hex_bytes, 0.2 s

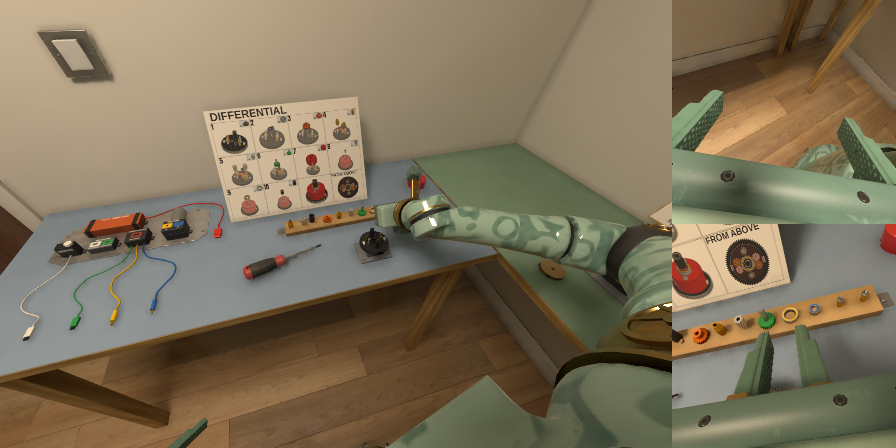R 124 437 490, -22 59 78, 97 1 26, 23. L -212 626 40, 45 52 73, 88 -9 -47, 110. Base. Camera 1324, 0 71 71, 100 0 0

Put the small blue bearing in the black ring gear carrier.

81F93A96E800800800CB8800800800800800800000800800800
